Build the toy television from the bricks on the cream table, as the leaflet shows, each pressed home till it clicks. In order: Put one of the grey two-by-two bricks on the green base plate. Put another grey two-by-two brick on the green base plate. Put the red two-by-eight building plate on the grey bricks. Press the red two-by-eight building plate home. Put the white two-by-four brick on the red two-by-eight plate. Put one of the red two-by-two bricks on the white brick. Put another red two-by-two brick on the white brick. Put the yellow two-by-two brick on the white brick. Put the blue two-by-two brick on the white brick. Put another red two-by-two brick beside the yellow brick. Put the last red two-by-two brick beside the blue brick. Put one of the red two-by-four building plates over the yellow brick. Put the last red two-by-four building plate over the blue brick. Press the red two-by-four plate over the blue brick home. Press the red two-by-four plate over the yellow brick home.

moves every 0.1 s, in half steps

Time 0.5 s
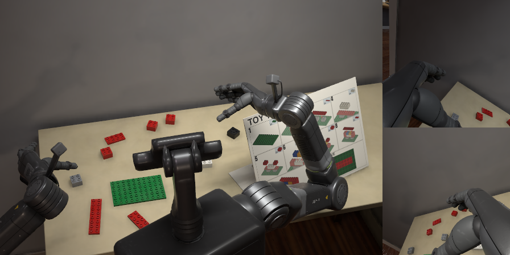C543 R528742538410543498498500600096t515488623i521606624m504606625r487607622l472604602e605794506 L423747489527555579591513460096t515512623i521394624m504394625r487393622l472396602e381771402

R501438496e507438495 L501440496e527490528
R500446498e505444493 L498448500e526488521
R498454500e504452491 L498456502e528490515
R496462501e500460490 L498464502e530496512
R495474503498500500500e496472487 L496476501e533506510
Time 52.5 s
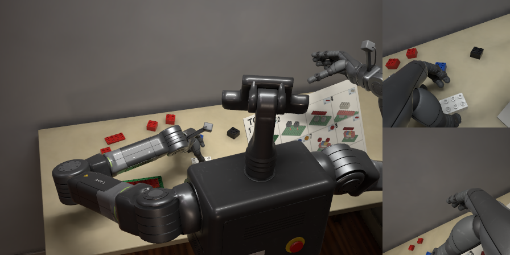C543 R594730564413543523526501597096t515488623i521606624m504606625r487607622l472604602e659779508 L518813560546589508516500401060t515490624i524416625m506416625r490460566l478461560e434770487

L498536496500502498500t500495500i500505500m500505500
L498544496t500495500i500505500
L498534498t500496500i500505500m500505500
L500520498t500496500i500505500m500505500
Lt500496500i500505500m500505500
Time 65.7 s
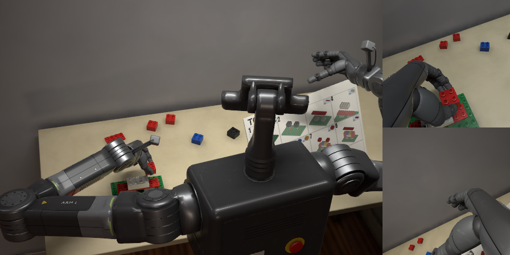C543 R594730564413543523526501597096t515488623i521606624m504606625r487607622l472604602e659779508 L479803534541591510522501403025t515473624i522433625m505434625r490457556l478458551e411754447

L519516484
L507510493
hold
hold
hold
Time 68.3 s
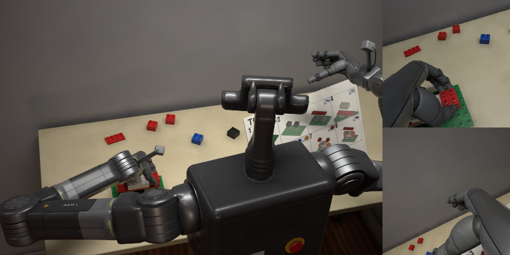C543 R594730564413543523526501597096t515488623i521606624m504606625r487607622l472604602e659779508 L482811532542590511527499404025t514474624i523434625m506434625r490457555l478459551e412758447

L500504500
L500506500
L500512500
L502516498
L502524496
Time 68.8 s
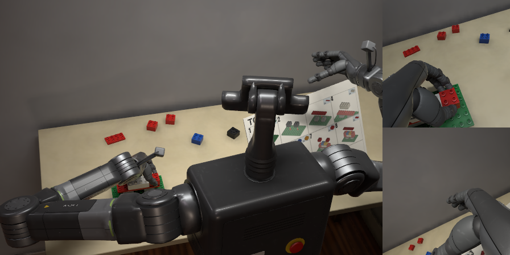C543 R594730563413543523526500597096t515488623i521606624m504606625r487607622l472604602e659779508 L482812532542590512527500404025t515474624i523434625m506434625r490457555l478459551e412759447

L504528496
L504526498
hold
hold
L502516498t504467487i498516494m500516493
L500512498t501488497i499506498m500506498
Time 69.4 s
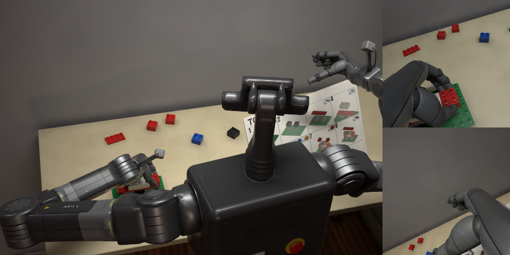C543 R594730563413543523526501597096t515488623i521606624m504606625r487607622l472604602e659780508 L482813532542590512527500404025t515474624i524434625m506434625r490457555l478459551e412760447

L500506500t500501500i500499500m499500500
L500502500t500501500m499499500
L500500500t500501500i500499500m500499500
L500494502t500501500i500498500m500498500
L509482509t500505500i500494500m500495500r500501502l500501501
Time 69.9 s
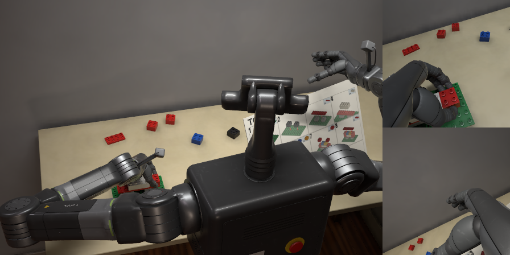C543 R594730564413543523526501597096t515488623i521606624m504606625r487607622l472604602e659779508 L482813532542590511527499404032t515477624i524431625m506431625r490457555l478459551e412760447

L520466516500504498500t500511500i500489500m500489500r500503503e503488530
L546456516500510498500t500513500i500486500m500485500r500500505l500501504e504490544
L569456508500518500500m500490500r500501504l501501504e509494555
L594464493500526500500r500501506l501501506e516506565
L603476481502532500500t500501500r500501505e522510566
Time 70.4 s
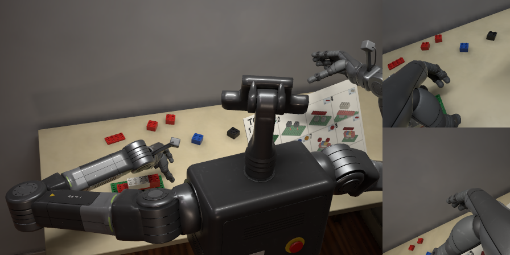C543 R594730564413543523526501597096t515488623i521606624m504606625r487607622l472604602e659779508 L497804533544590505514499401060t515491624i524416625m506416625r490460563l478461557e414758458

L608488470502534498500r500500504l501500504
L607494464502536498500l501500502
L604502456500538498500
L600510451500536498500
L594516447500534498500
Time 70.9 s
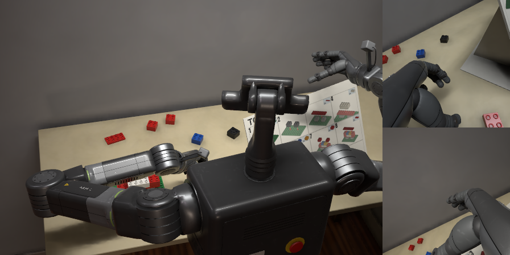C543 R594730564413543523526501597096t515488623i521606624m504606625r487607622l472604602e659779508 L522804523544589493485500401060t515491624i524416625m506416625r490460566l479461560e422764472

L585522444500530498500e538532545
L569526445502526500500e533530533
L552530449502520500500
L530530455500512498500
L513526465
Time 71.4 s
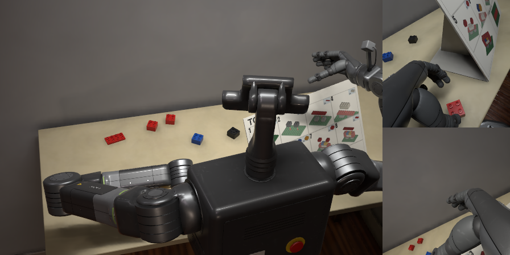C543 R594730564413543523526501597096t515488623i521606624m504606625r487607622l472604602e659779508 L536811511543589486468500405060t515491624i524416625m506416625r490460566l479461560e429772479

L504516478
L499506492500500500500
hold
hold
L498518500t500495500i500505500m501505500
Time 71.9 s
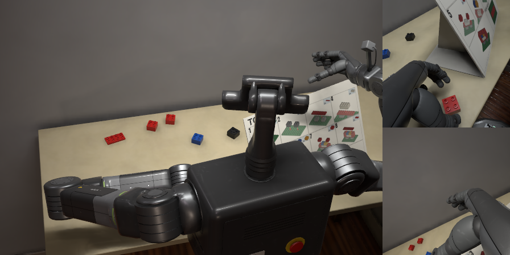C543 R594730564413543523526501597096t515488623i521606624m504606625r487607622l472604602e659779508 L536813509543589485468500405060t515491624i524416625m506416625r490460566l479461560e429774478

L496536500500502500500
L496544500t500495500i500505500m500505500
L498536500t500496500i500505500m500505500
L498522500t500496500i500505500m500505500
Lt500496500i500505500m500505500
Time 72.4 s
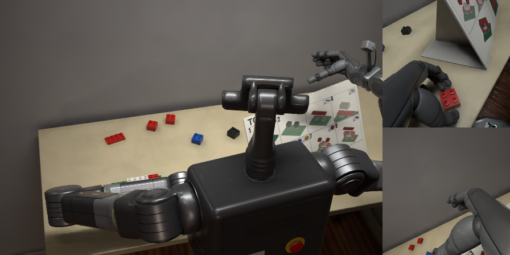C543 R594730564413543523526501597096t515488623i521606624m504606625r487607622l472604602e659779508 L536821509543589485467500406043t515483624i524425625m506425625r490460566l479461560e430778475

Lt500496500i500505500m500505500
Lt500496500i500505500m500505500
Lt500496500i500505500m500505500
Lt500496500i500505500m500505500
Lt500496500i500505500m500505500
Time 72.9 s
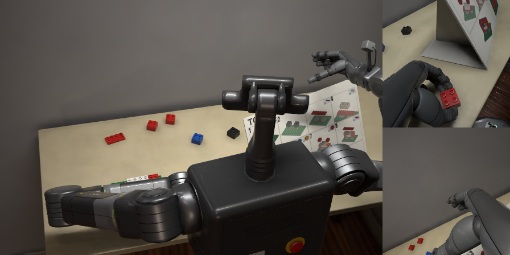C543 R594730564413543523526501597096t515488623i521606624m504606625r487607622l472604602e659779508 L536821509543589485467500406030t515478624i524433625m506433625r490460566l479461560e430778475

Lt500495500i500505500m500505500
Lt501493499i499503499m500503499
Lt502476493i498510497m499510496r500500498l500500498
Lt504461484i497518493m499517491r500500497
Lt504460483i498519493m499518491r500500497l501500497
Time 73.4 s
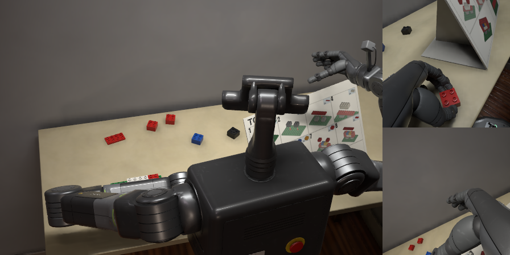C543 R594730564413543523526501597096t515488623i521606624m504606625r487607622l472604602e659779508 L536821509543589485467500406025t515475624i523434625m506434625r490460564l479461558e430778475

Lt503469489i499516495m499515494r500500497
L496490500t503471489i499515495m499514494r500500497l501499497
L492472501r500500497e491478509
L476452504502498500500r500500497l500500498
L455440508502492500500r500499497l500500498
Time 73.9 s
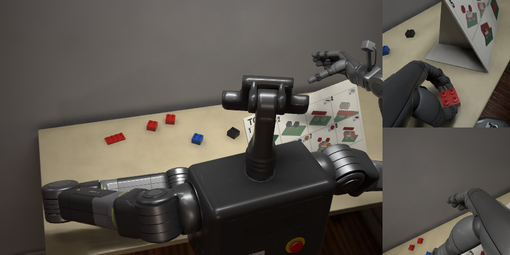C543 R594730564413543523526501597096t515488623i521606624m504606625r487607622l472604602e659779508 L533815510543589486468501405026t515475624i524434625m506434625r490460559l479460554e428775475

L431440514500486500500
L411448516500482500500
L399458519500478500500r500499498l500499498
L391466520500474498500e447438408
L390474522500472498500e457442406
